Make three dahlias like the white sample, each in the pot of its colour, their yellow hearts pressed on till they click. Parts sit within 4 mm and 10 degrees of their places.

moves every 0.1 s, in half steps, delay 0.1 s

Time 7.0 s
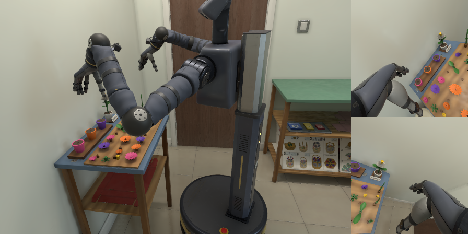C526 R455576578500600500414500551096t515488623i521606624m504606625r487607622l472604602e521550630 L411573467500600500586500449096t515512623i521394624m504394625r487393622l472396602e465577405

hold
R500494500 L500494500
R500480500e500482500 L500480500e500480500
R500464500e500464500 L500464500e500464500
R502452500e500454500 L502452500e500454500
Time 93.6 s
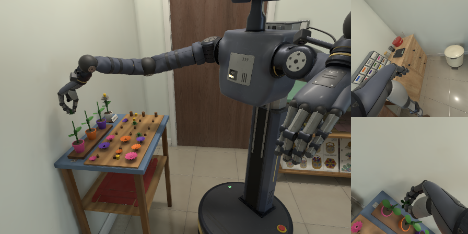C526 R381594473496600498401497512005t514538624i524558625m506558625r490543556l478542551e461563529 L555558338500600500585500553096t515512623i521394624m504394625r487393622l472396602e634564357

R503528481490530501500
R502520491496514499500
R501514498498504500500
R500514500
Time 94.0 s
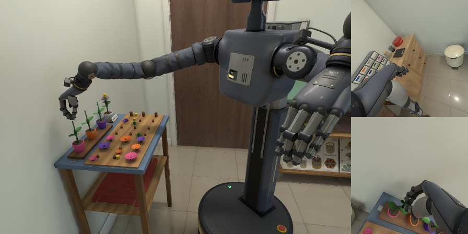C526 R381599469496600494404498526005t514538624i524558625m506558625r490543556l478542551e461566525 L555559338500600500585500553096t515512623i521394624m504394625r487393622l472396602e634564357

R498516500
R498522500
R499536502e501508506
R497546505
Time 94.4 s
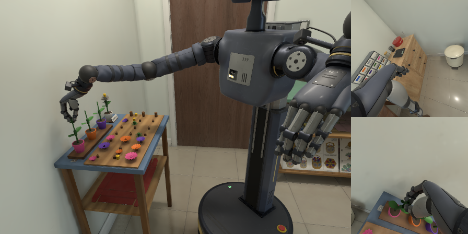C526 R381604470495600494403497526005t514538624i524558625m506558625r490543556l478542551e462567526 L555559338500600500585500553096t515512623i521394624m504394625r487393622l472396602e634564357

R495544505
R499536502
R500522500
hold
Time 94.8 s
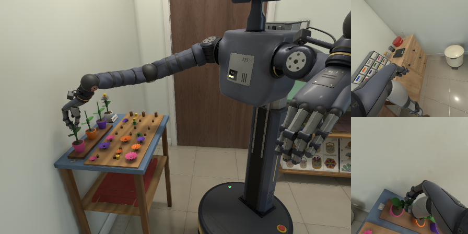C526 R380612470495600494403497526005t514538624i524558625m506558625r490543556l478542551e462570526 L554559338500600500585500553096t515512623i521394624m504394625r487393622l472396602e634564357

hold
hold
Rt501503499i499498499m500498499
Rt500501500i500499500m500499500
Rt500499500i500501500m500502500
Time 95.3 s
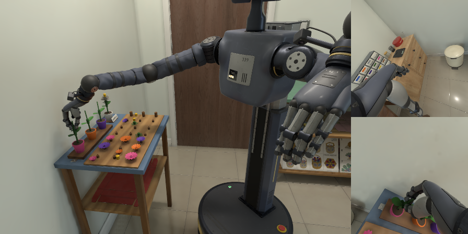C526 R380612470495600494403497526006t515537624i524558625m506558625r490543556l478542551e462570526 L555559338500600500585500553096t515512623i521394624m504394625r487393622l472396602e634564357

Rt500497500i500503500m500503500
Rt500496500i500504500m500504500
hold
Rt500497500i500501500r500500503l500500502
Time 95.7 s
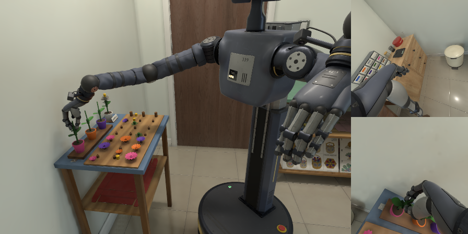C526 R380612470495600494403497526013t514534624i524562625m506562625r490543556l478542551e462570526 L555559338500600500585500553096t515512623i521394624m504394625r487393622l472396602e634564357

Rt501497500m500501500r500498506l500498505
Ri500501500r500499503l500499503
Rr500497504l501498505
Rr500499505
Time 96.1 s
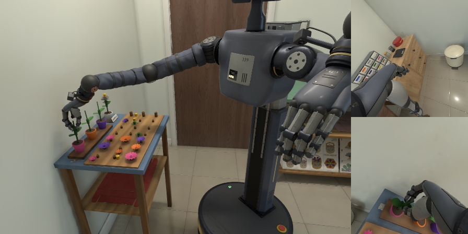C526 R380612470495600494404497526017t515531624i524563625m506563625r490542561l478540555e462570526 L555559338500600500585500553096t515512623i521394624m504394625r487393622l472396602e634564357

hold
Rr500500502l500500502
R500484500r500500501l500500501
R500458500
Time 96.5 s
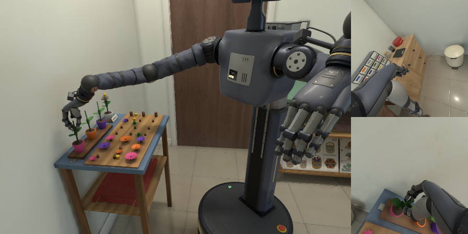C526 R380611470495600494404497526018t515530624i524563625m506563625r490540566l479539559e462570526 L555559338500600500585500553096t515512623i521394624m504394625r487393622l472396602e634564357

R502434501
R505422503
R517416510t500497500i499502500m500503500
R537414517502504500500
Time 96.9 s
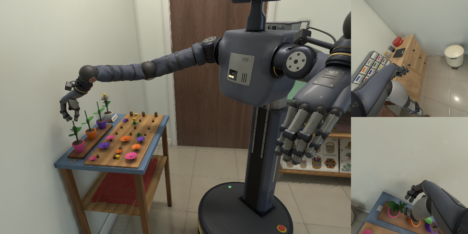C526 R381597471495600494404497526018t515530624i524564625m506563625r490540566l479539560e461565527 L555559338500600500585500553096t515512623i521394624m504394625r487393622l472396602e634564357

R561424530502506500500t500498500m500502500e498480548
R581444541501506498500e504490565
R590484547503506497500e512508571
R590534545503506497500e521528573
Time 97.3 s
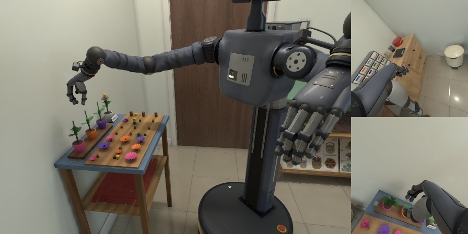C526 R395583478495600495405496530023t515528624i523565625m506566625r490540566l479539560e462563540 L555559338500600500585500553096t515512623i521394624m504394625r487393622l472396602e634564357

R585570542503506497500e526536570
R583582541503508497500e529536567
R583582541503508497500
R583582541503506497500
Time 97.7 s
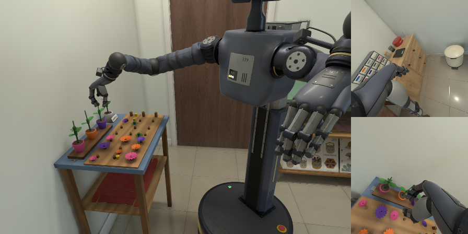C526 R413597487495600498406496535023t515528624i523565625m506566625r490540566l479539560e468570555 L554559338500600500585500553096t515512623i521394624m504394625r487393622l472396602e634564357

R583582541503506497500
R583584541503506497500
R583582541501506498500
R578576540502506500500e532508543
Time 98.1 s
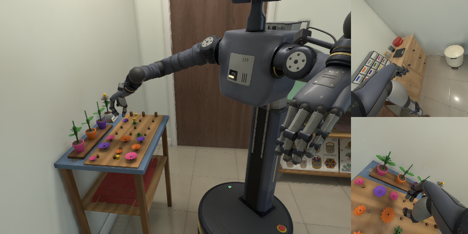C526 R431614496496600500408496539023t515528624i523565625m506566625r490540566l479539560e476575566 L555559338500600500585500553096t515512623i521394624m504394625r487393622l472396602e634564357

R566564533502506500500
R550548524501504498500
R531530515501502498500
R512514507
